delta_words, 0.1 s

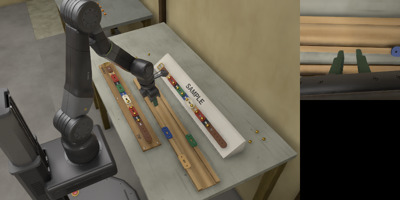R -28 935 943, 17 98 10, 48 1 -88, 25. Base. Camera 1020, -4 70 71, 100 5 0

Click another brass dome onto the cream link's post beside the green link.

R right 51 up 5 near 23 tipnear 1 tipleft 1 B500500500
